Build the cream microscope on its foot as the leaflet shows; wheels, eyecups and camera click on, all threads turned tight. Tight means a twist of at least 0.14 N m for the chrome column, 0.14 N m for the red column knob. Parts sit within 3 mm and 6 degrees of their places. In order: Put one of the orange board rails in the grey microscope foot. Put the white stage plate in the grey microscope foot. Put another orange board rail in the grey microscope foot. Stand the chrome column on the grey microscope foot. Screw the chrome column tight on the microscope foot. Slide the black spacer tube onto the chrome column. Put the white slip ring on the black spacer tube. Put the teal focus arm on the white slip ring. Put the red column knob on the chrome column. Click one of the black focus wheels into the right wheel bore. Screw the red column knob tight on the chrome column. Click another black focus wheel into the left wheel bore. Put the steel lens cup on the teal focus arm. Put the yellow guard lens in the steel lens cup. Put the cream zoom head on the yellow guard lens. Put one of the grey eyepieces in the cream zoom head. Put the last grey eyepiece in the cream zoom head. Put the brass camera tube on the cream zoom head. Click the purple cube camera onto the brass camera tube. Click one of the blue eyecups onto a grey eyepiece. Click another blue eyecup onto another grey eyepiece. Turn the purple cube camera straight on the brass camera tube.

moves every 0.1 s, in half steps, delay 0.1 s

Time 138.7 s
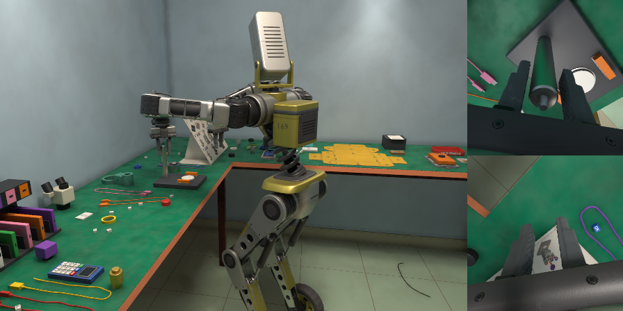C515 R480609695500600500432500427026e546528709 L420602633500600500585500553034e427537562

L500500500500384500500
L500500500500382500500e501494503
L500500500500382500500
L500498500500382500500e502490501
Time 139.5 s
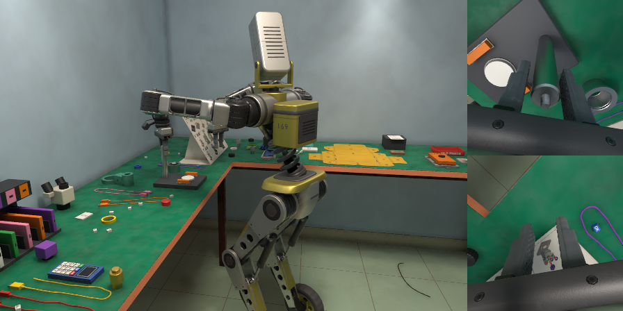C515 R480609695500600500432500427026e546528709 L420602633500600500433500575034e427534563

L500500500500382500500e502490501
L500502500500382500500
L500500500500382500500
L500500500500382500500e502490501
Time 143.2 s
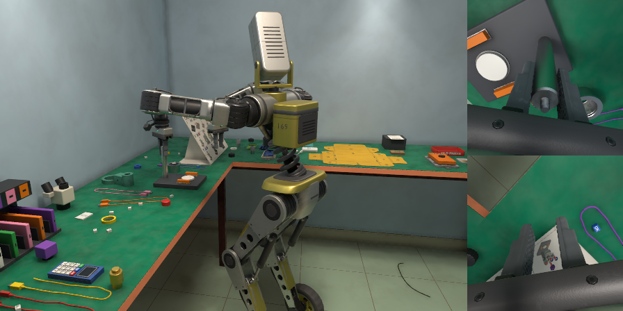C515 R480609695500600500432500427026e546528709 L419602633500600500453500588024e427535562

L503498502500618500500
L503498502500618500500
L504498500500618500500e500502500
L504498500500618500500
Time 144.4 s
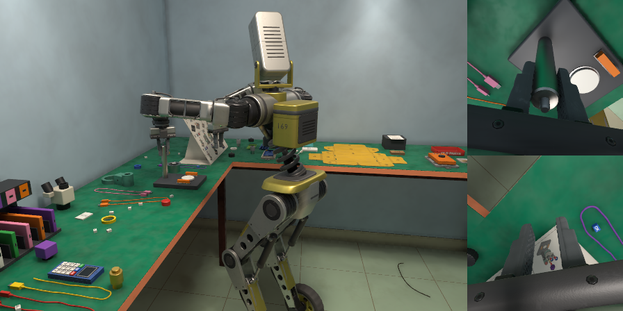C515 R480609695500600500432500427026e546528709 L419603633500600500595500532024e427537562

hold
hold
hold
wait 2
L500502500500474500500
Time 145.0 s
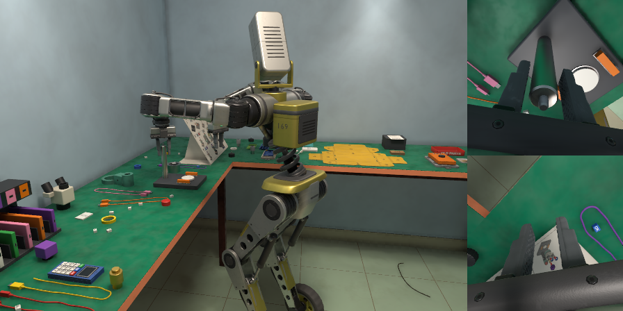C515 R480609695500600500432500427026e546528709 L420602633500600500595500532034e427537562

L500502500500428500500e501494503
L500500500500394500500
L500498500500384500500
L500500500500382500500e501492503
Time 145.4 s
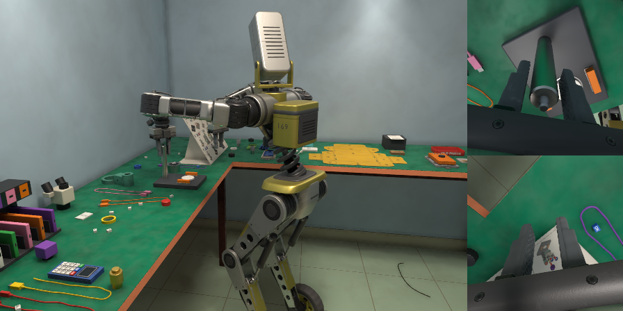C515 R480609695500600500432500427026e546528709 L420602633500600500563500577034e427536562

L500500500500382500500
L500500500500382500500
L501502498498382499500e502492501
L500500500500382500500
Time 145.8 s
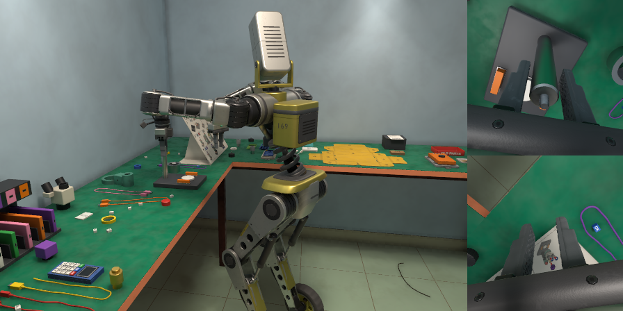C515 R480609695500600500432500427026e546528709 L420603633500600500481500598034e427535563

L499498502500382500500
L500500500500382500500e501494503
L501500498500382500500
L502500501500384500500
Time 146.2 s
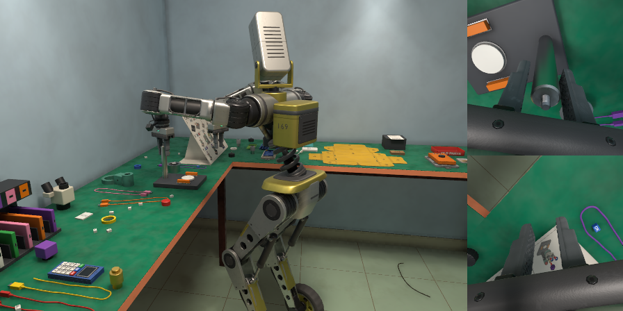C515 R480609695500600500432500427026e546528709 L420602633500600500413500549034e427534563

L500500500500382500500e502492501
L500500500500382500500
L500498500500382500500e502490501
L500500500500382500500
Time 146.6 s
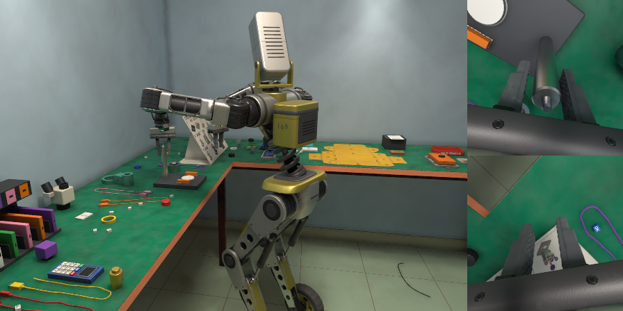C515 R480609695500600500432500427026e546528709 L420602633500600500406500465034e428532563

L500500500500382500500e502490501
L500500500500384500500
L500500500500384500500e502490504
L500502500500382500500
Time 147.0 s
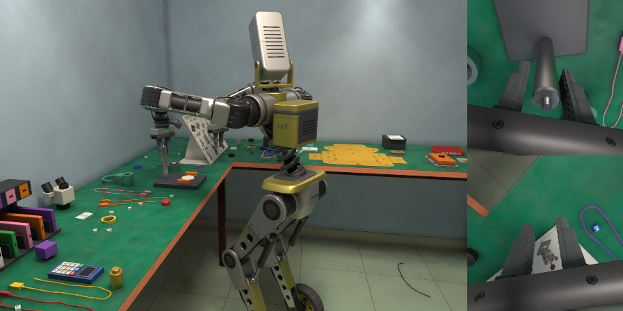C515 R480609695500600500432500427026e546528709 L420602633500600500466500406034e428530564

L500500500500382500500
L500498500500382500500e502488504
L500500500500382500500
L500500500500408500485
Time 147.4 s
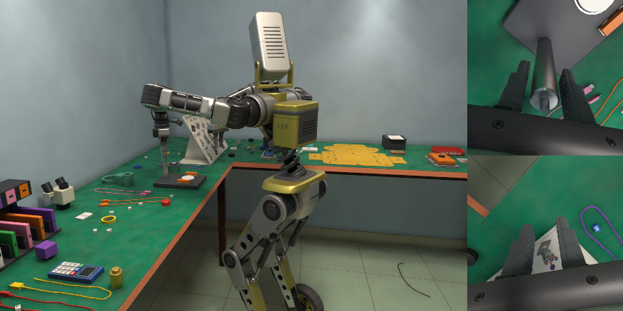C515 R480609695500600500432500427026e546528709 L420602633500600500550500414034e429528564

L500500500500454500500
hold
hold
L500498500500502500494
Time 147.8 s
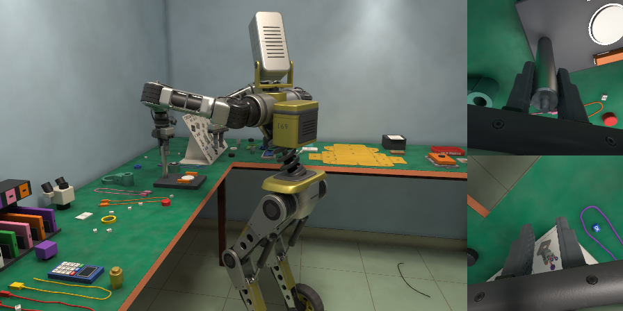C515 R480609695500600500432500427026e546528709 L420603633500600500574500433024e429528564

hold
L501498498500526500500
L501500498500572500500e500500500
L500500500500606500500
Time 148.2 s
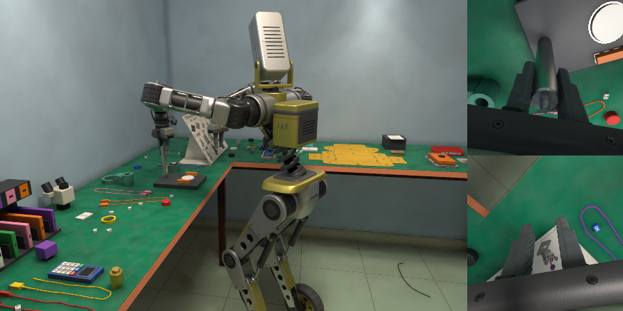C515 R480609695500600500432500427026e546528709 L420603633500600500564500423024e429528564

L500500500500616500500
L500500500500616500500e498510496
L500500500500618500500
L500500500500618500500e499504497
